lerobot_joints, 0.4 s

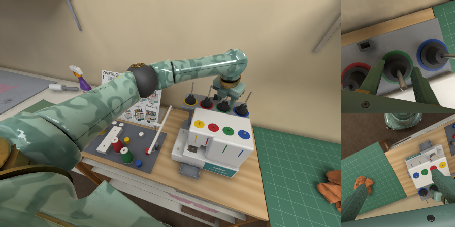R joints 154 29 -96 90 -94 143 -168, 323 -129 644, 0 0 -100, 0 100 0, 110. L joints 89 11 -80 62 98 -94 -120, 640 49 280, 32 -10 -94, -32 -95 -1, 46. Torso joints 367. Base. Head 30 45. Camera 127 40 646, 62 35 -70, 50 -87 0
{"right_j1.pos": 153.7, "right_j2.pos": 28.7, "right_j3.pos": -96.0, "right_j4.pos": 89.9, "right_j5.pos": -94.0, "right_j6.pos": 143.2, "right_j7.pos": -168.0, "right_grip.pos": 100, "left_j1.pos": 89.2, "left_j2.pos": 10.8, "left_j3.pos": -79.9, "left_j4.pos": 61.8, "left_j5.pos": 97.6, "left_j6.pos": -93.6, "left_j7.pos": -119.9, "left_grip.pos": 42, "t1.pos": 366.7, "forward.pos": 0.0, "left.pos": 0.0, "turn_left.pos": 0.0, "pan.pos": 29.7, "tilt.pos": 44.6}

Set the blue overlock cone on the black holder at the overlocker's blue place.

{"right_j1.pos": 153.7, "right_j2.pos": 28.7, "right_j3.pos": -96.0, "right_j4.pos": 89.9, "right_j5.pos": -93.9, "right_j6.pos": 143.2, "right_j7.pos": -167.9, "right_grip.pos": 100, "left_j1.pos": 91.9, "left_j2.pos": 12.9, "left_j3.pos": -79.2, "left_j4.pos": 66.5, "left_j5.pos": 101.3, "left_j6.pos": -97.9, "left_j7.pos": -115.9, "left_grip.pos": 42, "t1.pos": 366.8, "forward.pos": 0.0, "left.pos": 0.0, "turn_left.pos": 0.0, "pan.pos": 29.7, "tilt.pos": 44.6}
